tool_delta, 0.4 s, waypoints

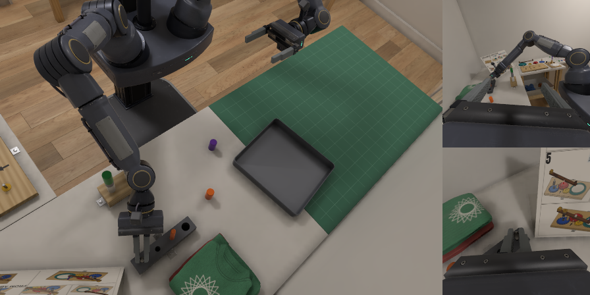R -49 880 136, 9 61 -79, -99 0 -11, 11. L 239 627 692, -81 11 -58, -55 22 81, 110. Base. Camera 1726, 16 86 48, 98 -18 0

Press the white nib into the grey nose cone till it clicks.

R539505431500500500489 L500500500500500500500 B500500500
